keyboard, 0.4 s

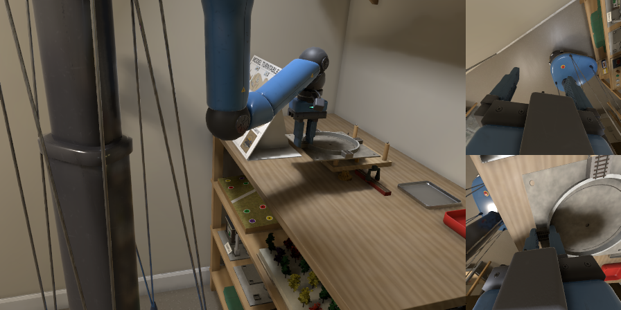R 215 393 1043, -1 100 -1, 96 1 28, 25. L -478 393 1318, 0 100 0, 92 0 -40, 94. Base. Camera 1367, 1 39 92, 100 -4 0

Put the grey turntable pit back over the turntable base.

R> d66 f1 w60 x25
